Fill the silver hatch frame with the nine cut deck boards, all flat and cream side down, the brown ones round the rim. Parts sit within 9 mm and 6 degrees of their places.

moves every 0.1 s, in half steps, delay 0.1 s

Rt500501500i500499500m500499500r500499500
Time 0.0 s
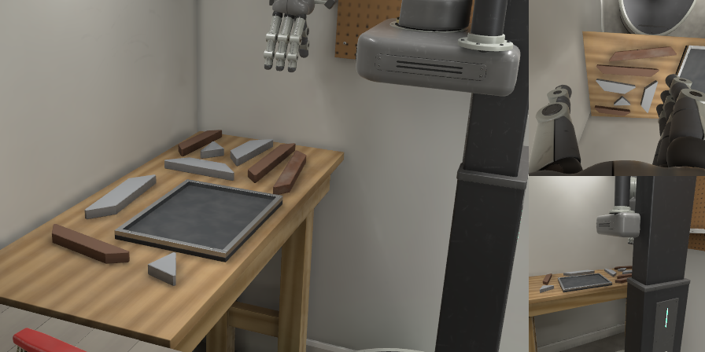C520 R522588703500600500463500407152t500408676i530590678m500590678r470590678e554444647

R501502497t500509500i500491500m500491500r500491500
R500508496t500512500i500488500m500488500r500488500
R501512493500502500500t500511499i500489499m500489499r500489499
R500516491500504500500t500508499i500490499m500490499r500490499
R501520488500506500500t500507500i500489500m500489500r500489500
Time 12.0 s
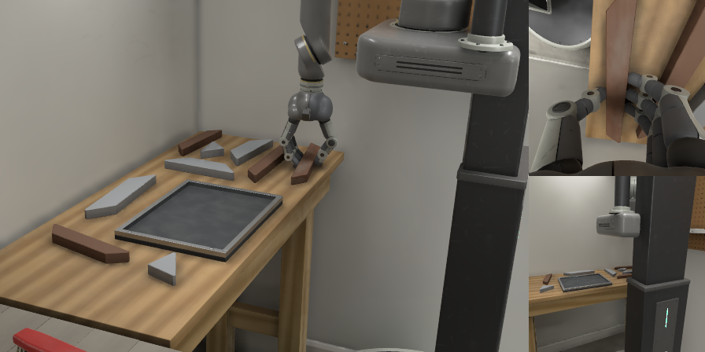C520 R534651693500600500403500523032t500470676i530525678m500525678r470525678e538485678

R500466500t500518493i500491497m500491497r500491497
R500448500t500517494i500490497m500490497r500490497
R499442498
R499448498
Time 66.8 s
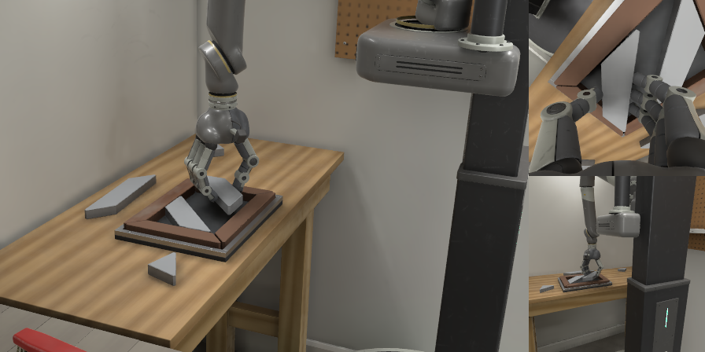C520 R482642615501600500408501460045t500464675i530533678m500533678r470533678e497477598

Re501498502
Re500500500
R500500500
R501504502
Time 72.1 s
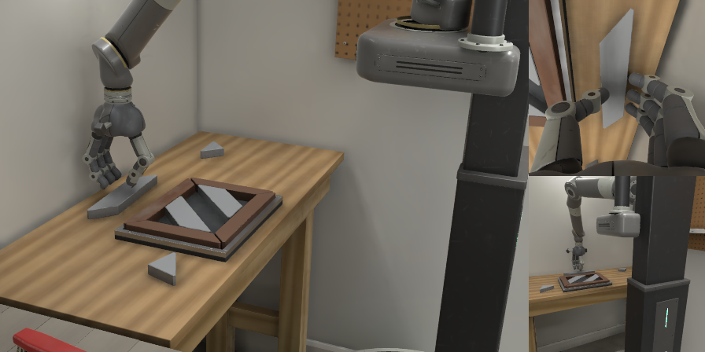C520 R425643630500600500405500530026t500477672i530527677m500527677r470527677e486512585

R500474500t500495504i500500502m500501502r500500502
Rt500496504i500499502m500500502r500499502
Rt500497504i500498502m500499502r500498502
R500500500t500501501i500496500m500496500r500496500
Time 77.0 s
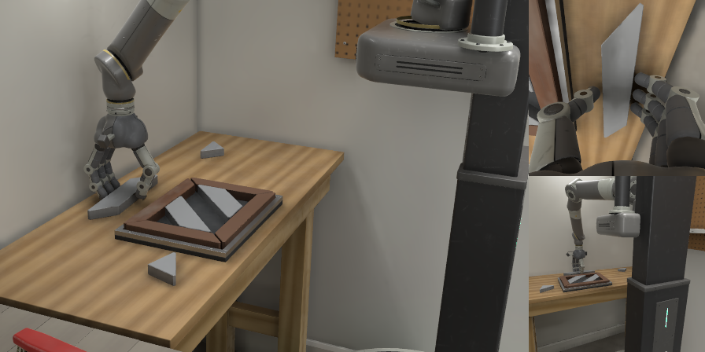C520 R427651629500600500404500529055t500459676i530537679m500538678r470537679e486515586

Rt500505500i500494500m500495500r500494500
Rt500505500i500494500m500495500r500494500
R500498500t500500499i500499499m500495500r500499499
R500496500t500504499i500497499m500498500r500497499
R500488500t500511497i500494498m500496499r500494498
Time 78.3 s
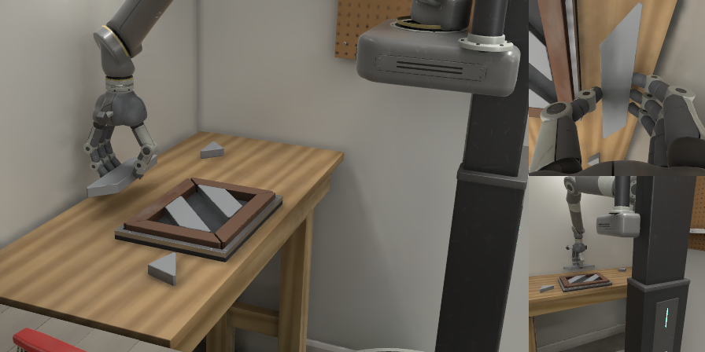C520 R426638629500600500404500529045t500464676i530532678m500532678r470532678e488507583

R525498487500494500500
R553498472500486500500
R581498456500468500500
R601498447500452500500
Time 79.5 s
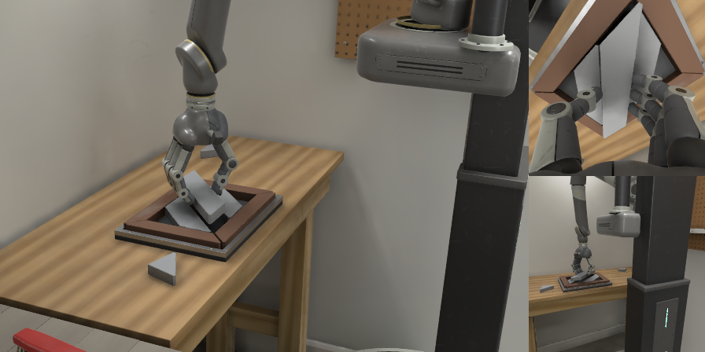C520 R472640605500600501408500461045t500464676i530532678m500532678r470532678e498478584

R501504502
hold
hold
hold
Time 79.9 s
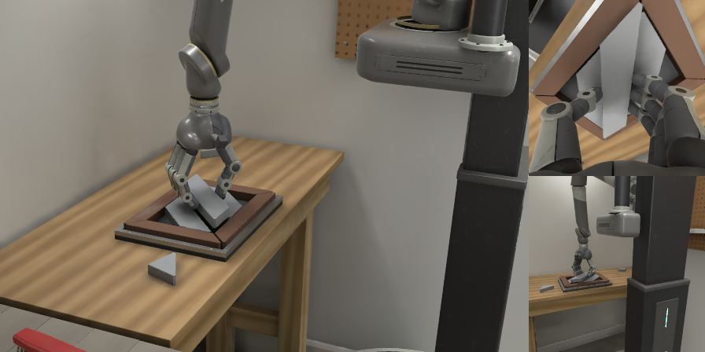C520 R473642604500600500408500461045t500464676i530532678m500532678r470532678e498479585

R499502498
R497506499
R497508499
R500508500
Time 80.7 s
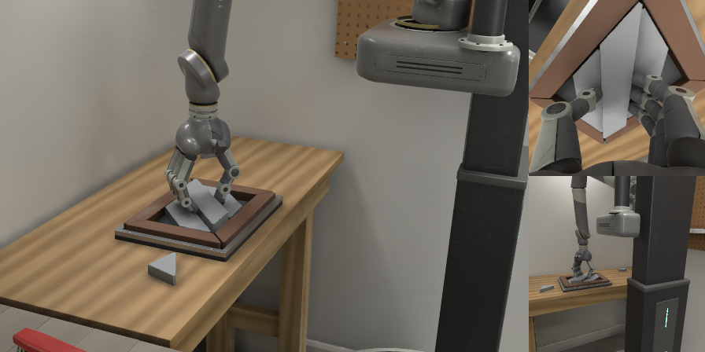C520 R473645604500600500408500461045t500464676i530532678m500532678r470532678e496481586

hold
R500500500t500514497i500493499m500493499r500493499
R500502500t500505499i500497500m500498500r500497500
Rt500499500i500501500m500501500r500501500
R500500500t500498500i500502500m500502500r500502500
R500496500t500497500i500504500m500504500r500504500
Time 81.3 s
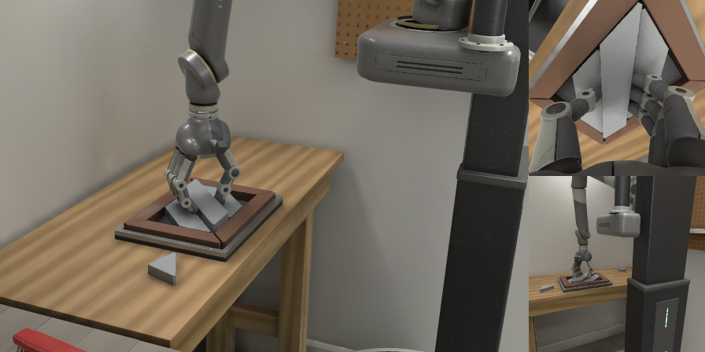C520 R473645604500600500408500461047t500462676i530532678m500533678r470532678e496481586

R500490500t500496500i500505500m500504500r500505500
R502470499t500490500i500512500m500511500r500512500e516480478
R500454496500496500500t500492500e526466468
R492454463500476500500
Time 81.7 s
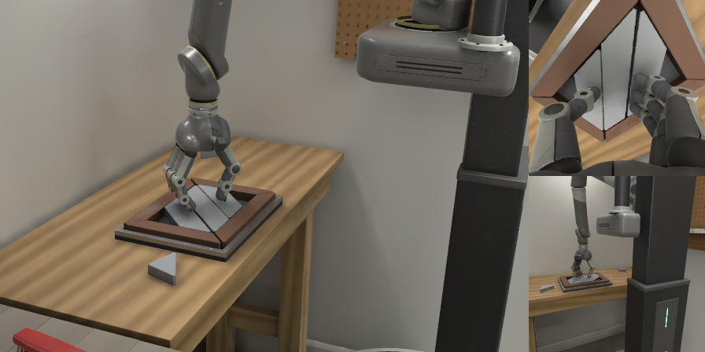C520 R473642604500600500408500461057t500458676i530538678m500538678r470538678e498479584

R485468433500454500500
R483482428502434499500m500502500
R484492436502420499500
R486498444500416500500
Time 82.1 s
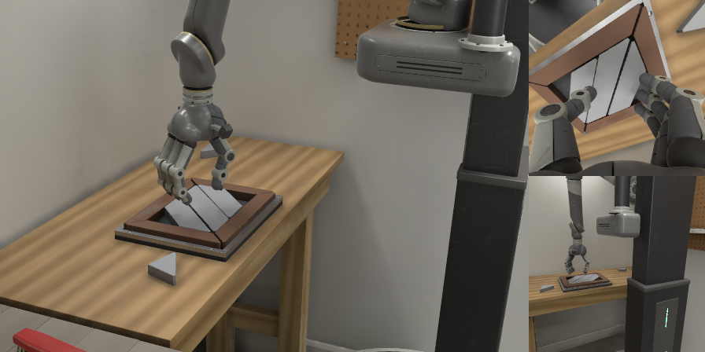C520 R470634593500600500425500434069t500452676i530545678m500545678r470545678e503473576

R487500446500416500500
R486500444500414500500e502502487
R487500441499414498500e502504486
R486500444500416500500e502504490
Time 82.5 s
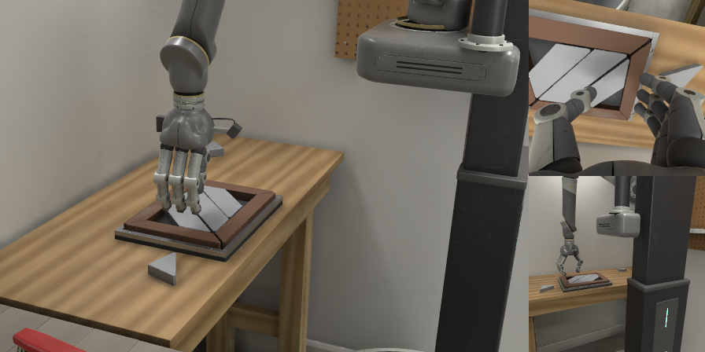C520 R467634581500600500481500402070t500452676i530545678m500546678r470546678e504473573

R487500446498416501500e501504493
R486500444498416501500
R488500443500416500500
R488500443500416500500
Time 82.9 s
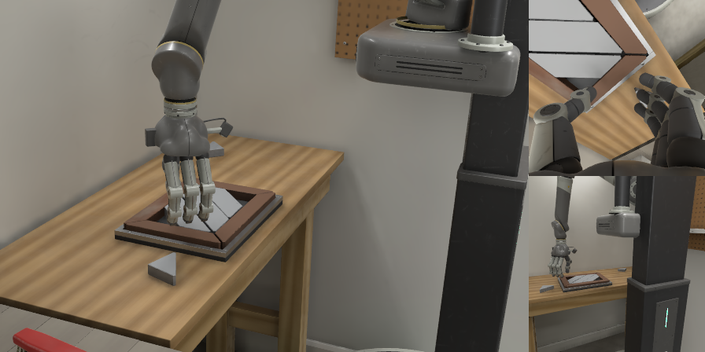C520 R464634568500600500545500411070t500452676i530545678m500546678r470546678e505475571

R486502444500416500500
R487506446500416500500
R487510446500416500500e490520494
R487516446498422501500e486524498
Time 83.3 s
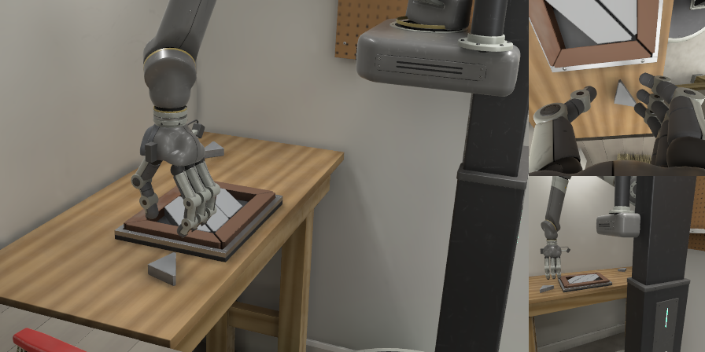C520 R461635556500600500590500457070t500452676i530545678m500546678r470546678e503477570

R488522447498432501500e477532512
R491532462500454500500e475538513
R495538478500474500500e479540502
R497528490e487526498
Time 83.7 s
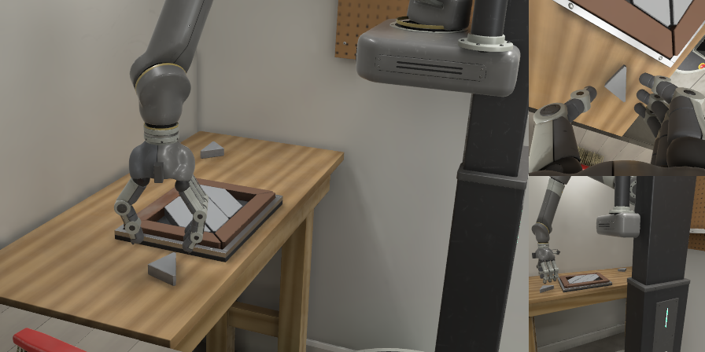C520 R459640545500600501600500506070t500452676i530545678m500546678r470546678e499484570

R498512496498498501500e496510497
hold
hold
hold
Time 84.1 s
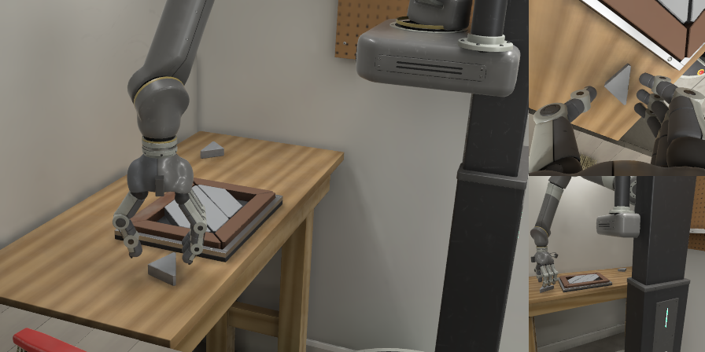C520 R458644543500600500599500511070t500452676i530545678m500546678r470546678e498488570

R501514502t500505500i500495500m500495500r500495500
R501530502
R500532500t500505500i500495500m500495500r500495500
R499526498t500505500i500495500m500495500r500495500
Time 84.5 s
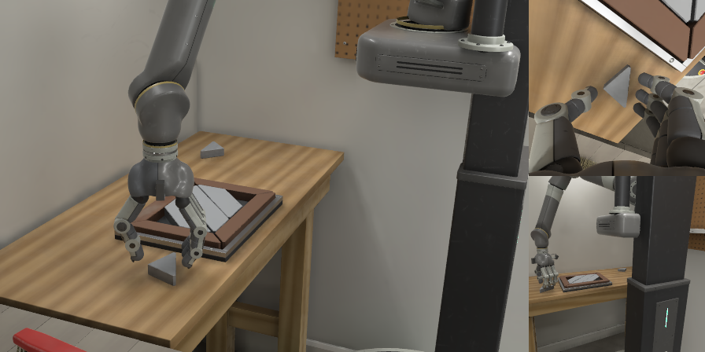C520 R459647544500600500599500510064t500455676i530542678m500543678r470543678e497490570

R500514500t500505500i500495500m500495500r500495500
R501508502t500505500i500495500m500495500r500495500
Rt500505500i500495500m500495500r500495500
R500500500t500505500i500495500m500495500r500494500
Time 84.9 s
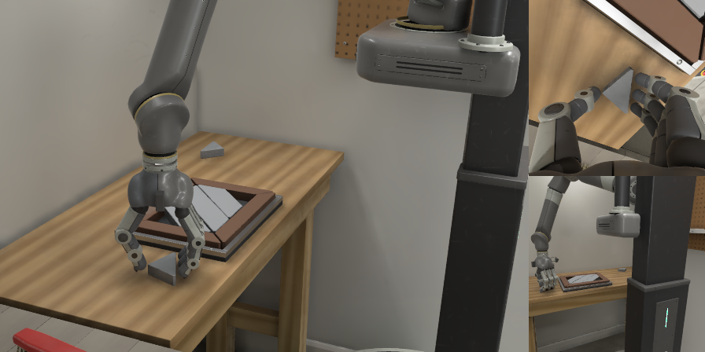C520 R458651544500600500599500510054t500460676i530537678m500537678r470537678e496493569

Rt500506500i500494500m500495500r500494500
R500498500t500501500i500494500m500495500r500494500
R500494500t500504499i500498499m500498499r500498499
R500488500t500511497i500496499m500496499r500496499
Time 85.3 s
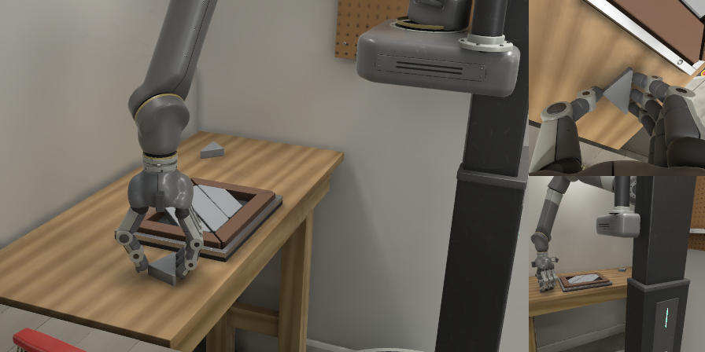C520 R458651544500600500599500510047t500462677i530533679m500533679r470533679e496493569

R500470500t500519495i500493498m500493498r500493498
R501452502t500520495i500492498m500492498r500491498
R501446502t500519495i500490498m500491498r500490498
R500454500m500490498e508466520
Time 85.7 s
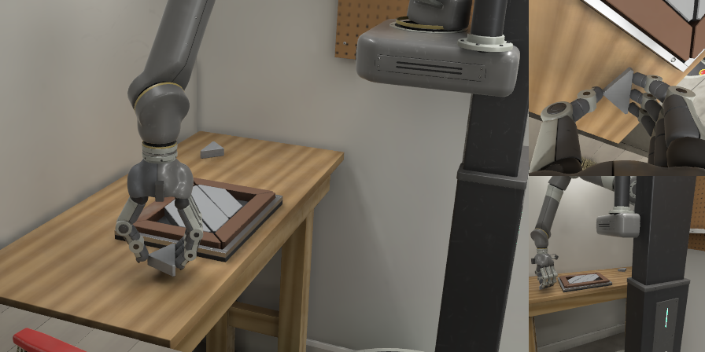C520 R458644544500600500599500510045t500464676i530533678m500533678r470533678e497488570

R502474499
R500490500
hold
hold
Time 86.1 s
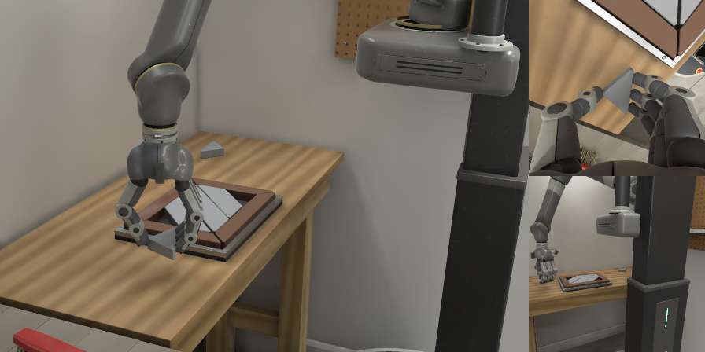C520 R458638544500600500599500510045t500464676i530532678m500532678r470532678e499483573

R510500524500508500500
R522500551500522500500
R533500571500548500500
R536500578500574500500
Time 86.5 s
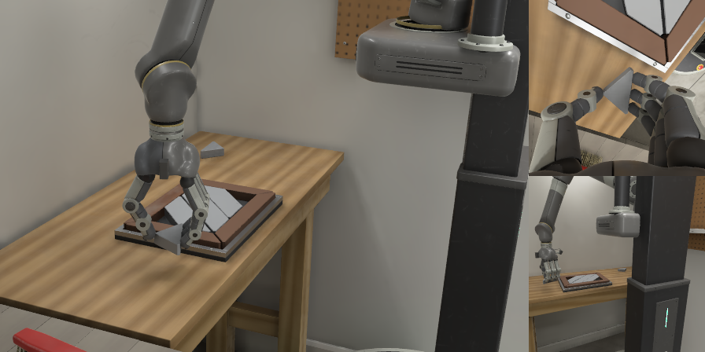C520 R462638551500600500600500498045t500464676i530532678m500532678r470532678e499481575

R536500578500588500500
R535498574500590500500
R535500574499590498500
R535500574501588497500
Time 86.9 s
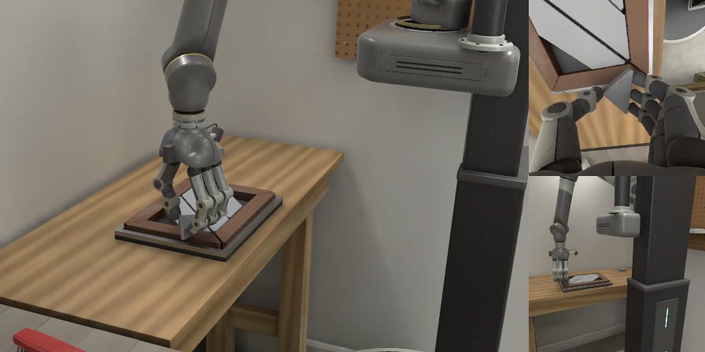C520 R469638568499600500578500437045t500464676i530532678m500532678r470532678e501476579

R535500574502590499500
R535498572502590499500
R536500574500590500500
R535500574500588500500
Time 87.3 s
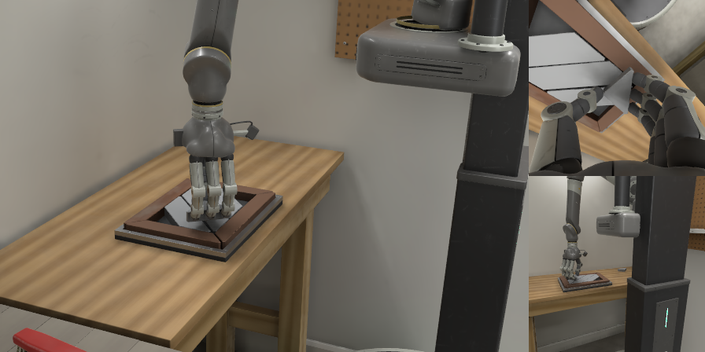C520 R477638584500600500519500402045t500464676i530532678m500532678r470532678e501473585

R535500574500588500500
R534500573500590500500
R534500573499590498500
R534500573499588498500
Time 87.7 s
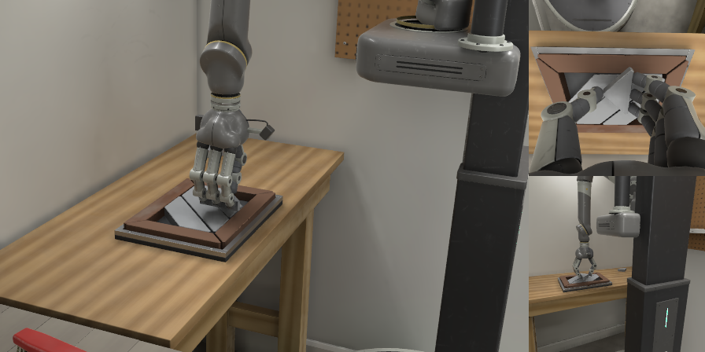C520 R485638600500600500452500412045t500464676i530532678m500532678r470532678e501472597

R535502574502582499500
R536506574502572499500
R531512563500548500500
R522516547500524500500
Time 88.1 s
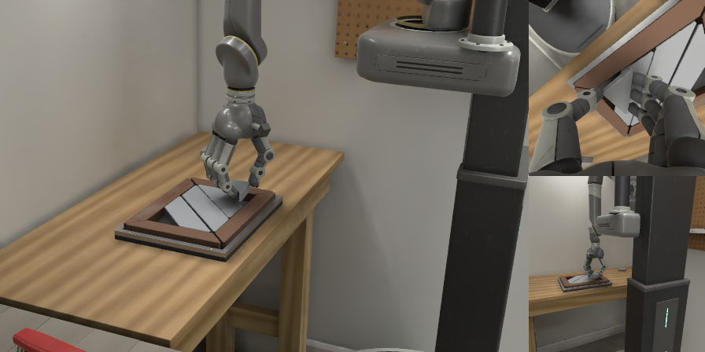C520 R492639616500600500411500454045t500464676i530532678m500532678r470532678e501471612

R511514526500510500500
R504508507
hold
hold
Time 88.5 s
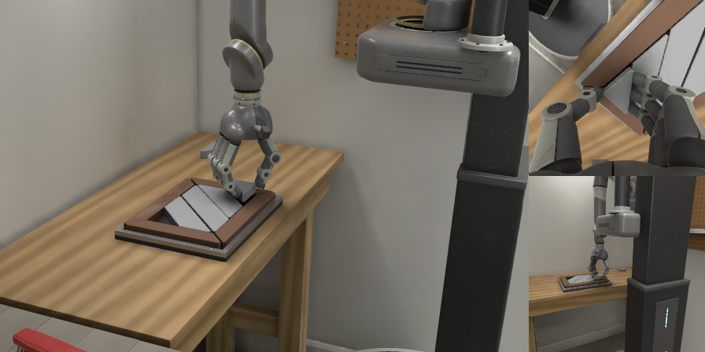C520 R494642621500600500408500461045t500464676i530532678m500532678r470532678e502474622

R500500500
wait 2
R500504500
R499506498
R499506498
R500506500
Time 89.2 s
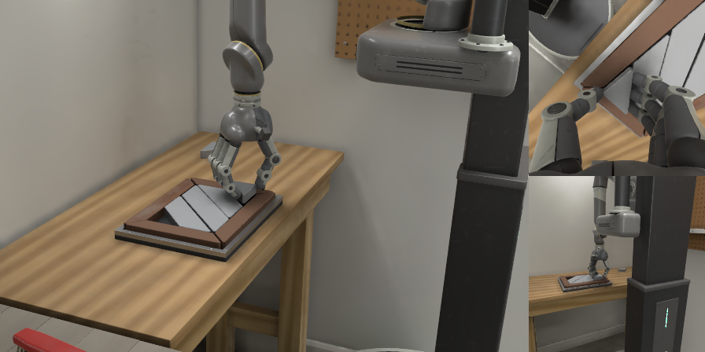C520 R494643621500600500408500461045t500464676i530532678m500532678r470532678e501475621

R500508500
R500508500
hold
R500502500
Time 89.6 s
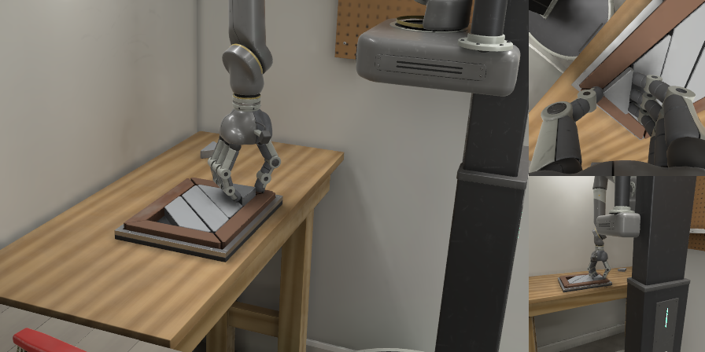C520 R494644621500600500408500461045t500464676i530532678m500532678r470532678e500476622

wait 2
Rt500514496i500493498m500493498r500492498
Rt500505499i500497499m500498499r500497499
Rt500499500i500501500m500501500r500501500
Rt500498500i500502500m500502500r500502500
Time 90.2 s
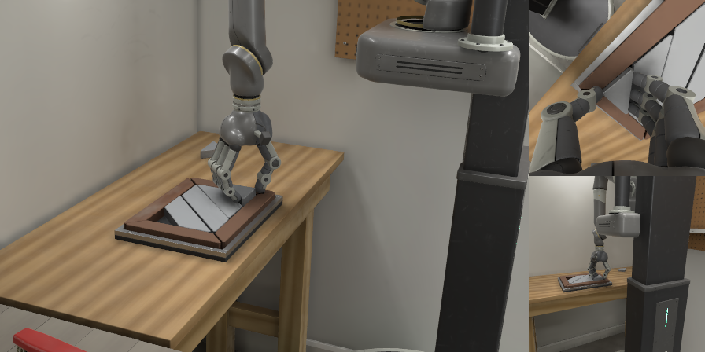C520 R494645621500600500408500461046t500464676i530533678m500533678r470533678e500477622

R500496500t500497500i500503500m500503500r500503500
R500488500t500496500i500504500m500504500r500504500
R500468500t500489500i500511500m500511500r500512500
R499452507t500491500r500510500
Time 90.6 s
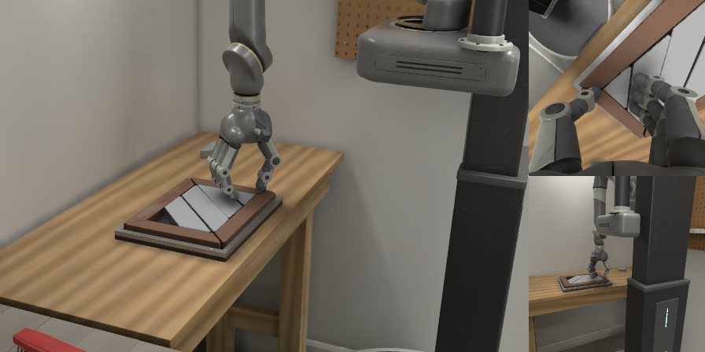C520 R494643621500600500408500461053t500460676i530537678m500537678r470537678e501476622

R491454548500504500500
R479468590500510500500
R473484616500520500500
R473494620499528498500
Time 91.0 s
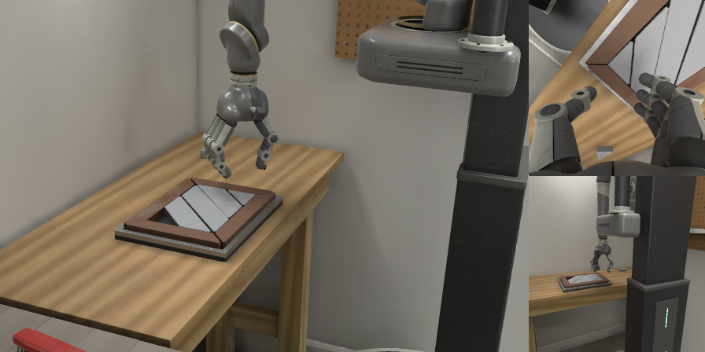C520 R491634634500600500406500466070t500453676i530545678m500545678r470545678e506468623

R473498620500532500500
R471500621500532500500
R471502621500530500500e492530531
R471502621500530500500
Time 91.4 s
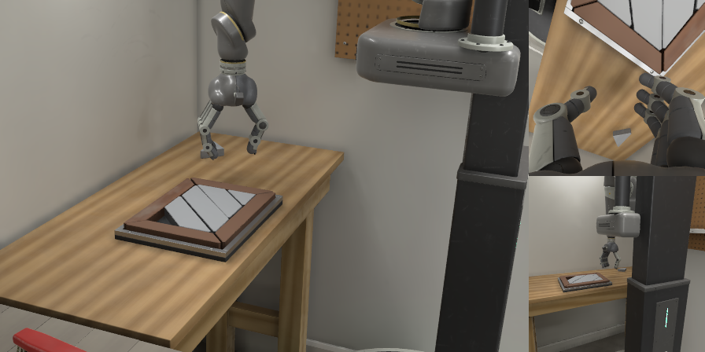C520 R485634660500600499401500489070t500452676i530545678m500545678r470545678e507471633

R470500620503532501500
R473500620503532501500
R473502620501532502500
R472506619500530500500
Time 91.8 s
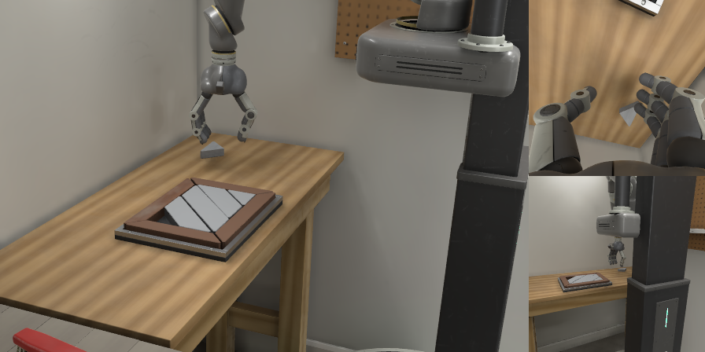C520 R479634687500600499401500513070t500452676i530545678m500545678r470545678e505480640

R474516611500526500500
R478528595503520501500
R486538564503512501500
R493542533501506502500
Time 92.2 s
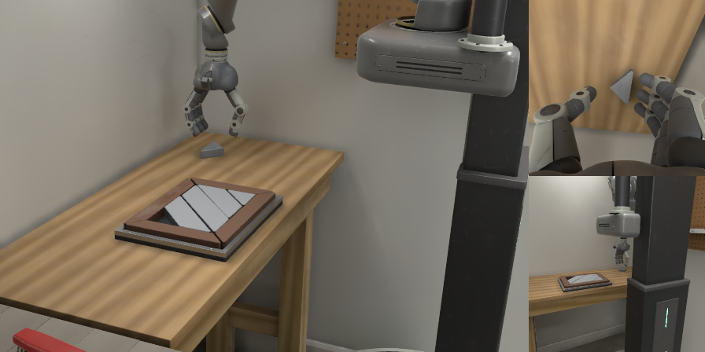C520 R473638710501600499405501530070t500452676i530545678m500545678r470546678e503494650

R497530511
R498514501
R499504498
hold
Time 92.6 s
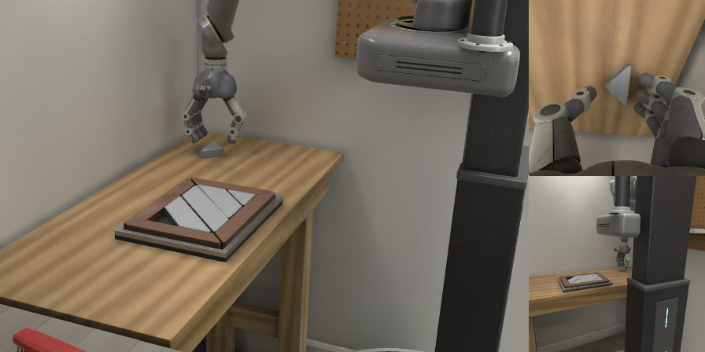C520 R473644712500600499405501532070t500452676i530545678m500545678r470546678e503502653

hold
R499514498t500505500i500495500m500495500r500495500
R499528498e494520497
R499532498t500505500i500495500m500495500r500495500
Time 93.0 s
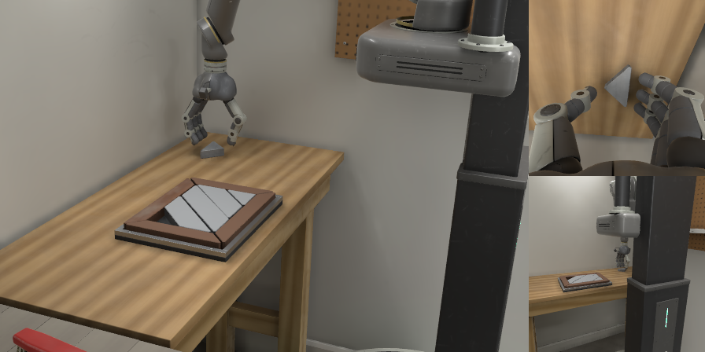C520 R473646712500600499405500532067t500454676i530544678m500544678r470544678e503502653

R498524501t500505500i500495500m500495500r500494500
R500514500t500505500i500495500m500495500r500494500
R502508499t500505500i500495500m500495500r500494500
Rt500505500i500494500m500495500r500494500
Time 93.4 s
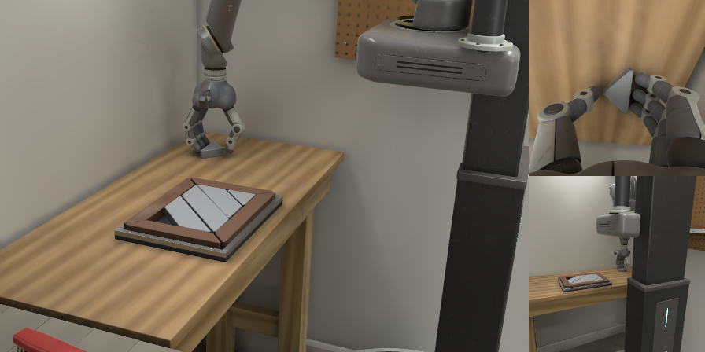C520 R472651712500600499405500532055t500459676i530538678m500538678r470537679e501507654

Rt500505500i500494500m500495500r500494500
Rt500505500i500494500m500495500r500494500
Rt500501500i500499500m500495500r500499500
R500496500t500502499i500499499m500499499r500498499
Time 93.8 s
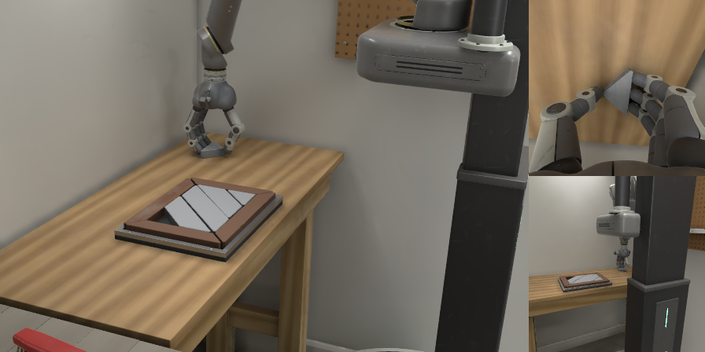C520 R473651712500600499405500532047t500462676i530533679m500533678r470532679e502507654

R500488500t500508498i500496499m500497499r500495499
R500470500t500516496i500492498m500494498r500492498
R500452500t500520494i500490497m500491498r500490497
R500446500t500519495i500490498r500490497
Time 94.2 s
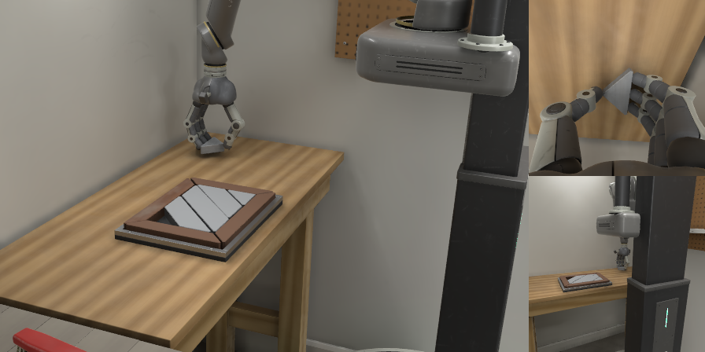C520 R473646712500600500405500532046t500463676i530532678m500532678r470532678e502505653

R500452500r500489497
R500472500i500490498m500491498
hold
hold
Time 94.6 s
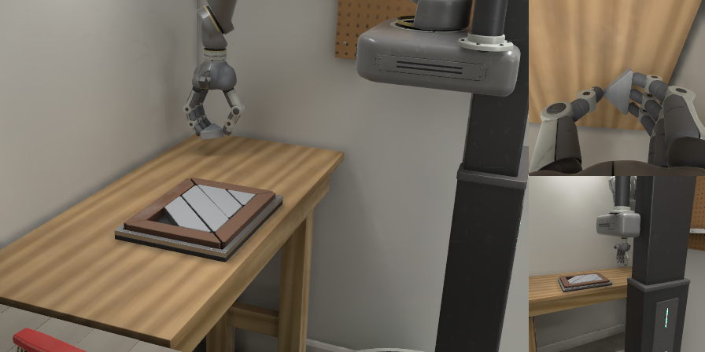C520 R472638712500600500405500532045t500464676i530532678m500532678r470532678e503497651

hold
R497500477500504500500
R491500448500508500500
R484498418502524499500
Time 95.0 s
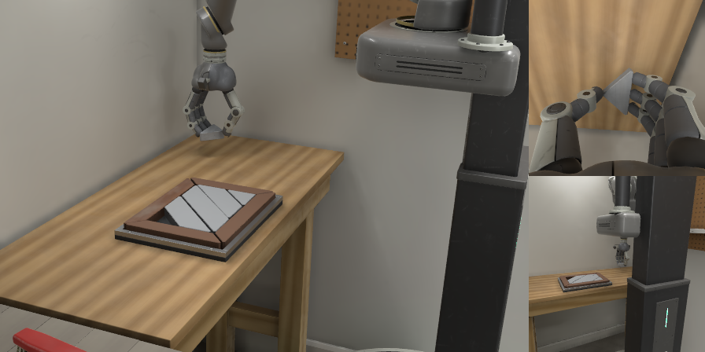C520 R472638709500600499406500534045t500464676i530532678m500532678r470532678e503497650

R483498398502542499500e469474419
R481500386500558500500e465482408
R481500386500570500500
R481500386500576500500
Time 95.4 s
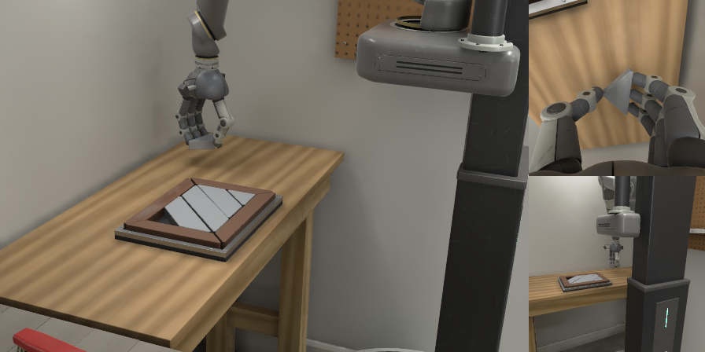C520 R468638686500600500424500565045t500464676i530532678m500532678r470532678e497491635

R480500384500576500500
R480500384499576498500
R480500384499576498500
R480500384500576500500e493508379
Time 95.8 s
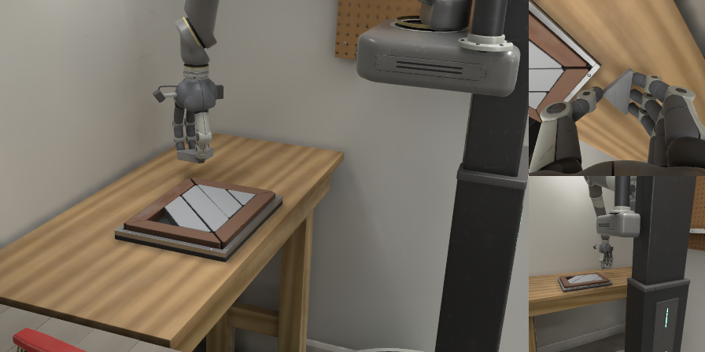C520 R464638661500600500472500596045t500464676i530532678m500532678r470532678e492490611

R482500383500576500500e500510380
R482500383500576500500e508514383
R480500384500576500500e516518383
R480500384500576500500e524520386
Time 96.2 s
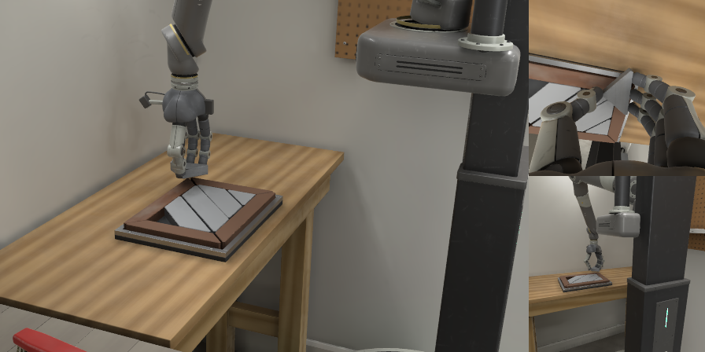C520 R460638635500600500530500595045t500464676i530532678m500532678r470532678e492492585

R480500384500576500500e530522389
R481502386500576500500e535526394
R480502389498572501500e539526403
R483504394498558501500
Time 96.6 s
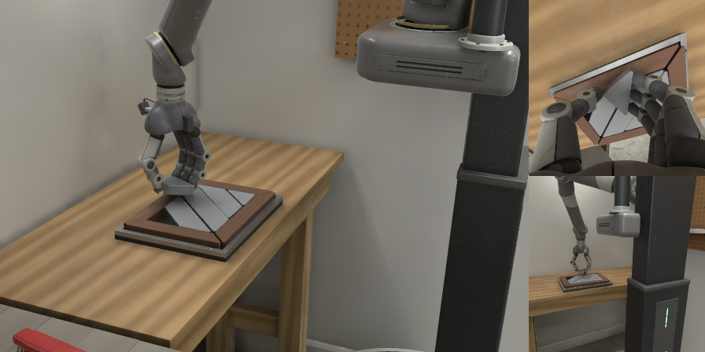C520 R455638609500600500577500563045t500464676i530532678m500532678r470532678e498497560

R484506405500540500500
R487510428500524500500
R492516450500510500500
R496514475
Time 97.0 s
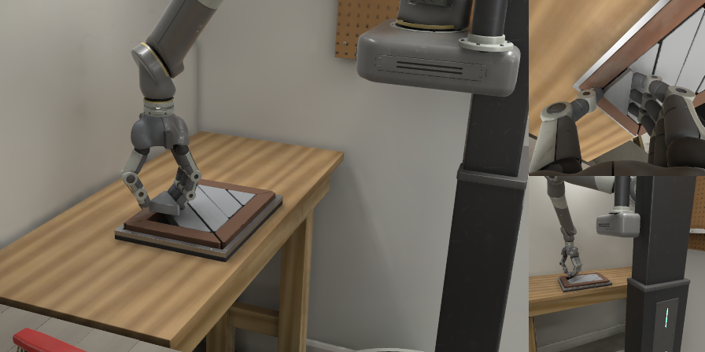C520 R452640591500600501592500540045t500464676i530532678m500532678r470532678e506502545

R499508494498500501500
hold
hold
hold
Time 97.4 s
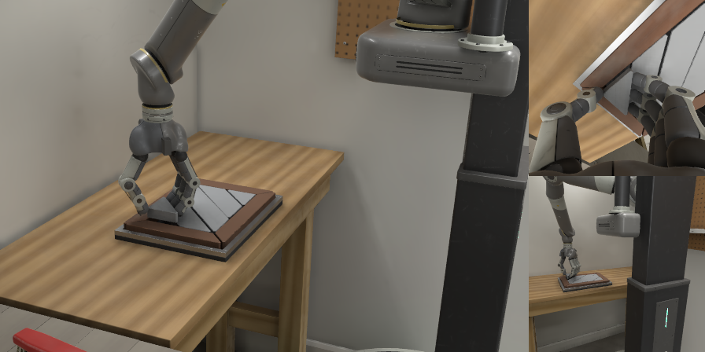C520 R452642589500600500592500540045t500464676i530532678m500532678r470532678e506504544

R500504500
R498508501
R499508503
R501506502
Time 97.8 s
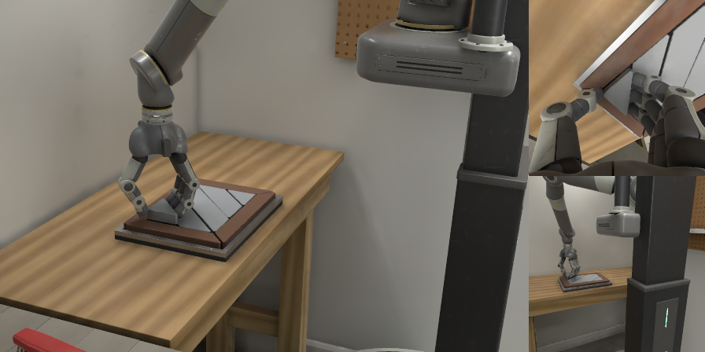C520 R451643589500600500592500540045t500464676i530532678m500532678r470532678e506504544

R502508499
R500508500
hold
hold
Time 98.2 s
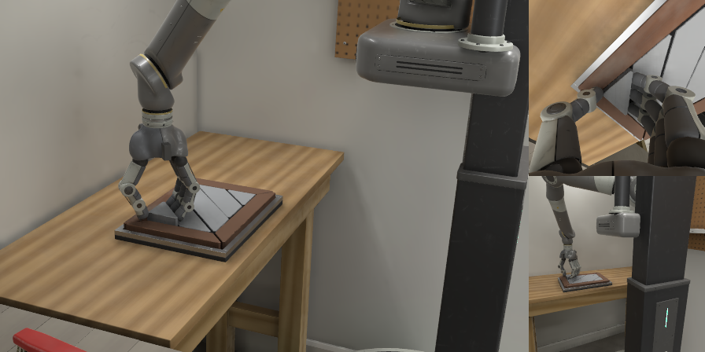C520 R451645589500600500592500540045t500464676i530532678m500532678r470532678e505506544

hold
R502502499t500509498i500495499m500495499r500495499
Rt500499500i500499500m500499500r500499500
Rt500499500i500502500m500502500r500502500
R500500500t500498500i500503500m500503500r500503500
R500496500t500497500i500505500m500505500r500505500
